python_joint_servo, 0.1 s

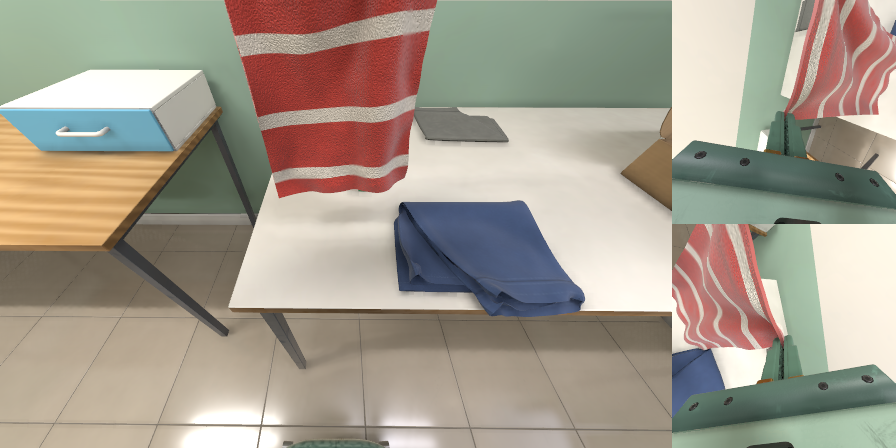R joints 160 24 -80 78 -123 108 -72, 572 -91 529, 80 19 -57, 58 1 82, 3. L joints 151 26 -65 81 125 -123 4, 568 120 524, 79 -19 -58, -59 0 -81, 3. Torso joints 140. Base. Head 0 49. Camera 243 0 386, 66 0 -75, 0 -100 0
right.servo_j([2.795, 0.420, -1.390, 1.361, -2.149, 1.881, -1.250])
right.gripper.move(0.003)
left.servo_j([2.636, 0.453, -1.132, 1.409, 2.182, -2.140, 0.071])
left.gripper.move(0.003)
torso.move(0.140)
base.move(0.000, 0.000, 0.000)
head.move(0.000, 0.849)

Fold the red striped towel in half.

right.servo_j([2.795, 0.422, -1.389, 1.365, -2.150, 1.879, -1.247])
right.gripper.move(0.001)
left.servo_j([2.633, 0.457, -1.130, 1.421, 2.172, -2.135, 0.072])
left.gripper.move(0.000)
head.move(0.002, 0.848)
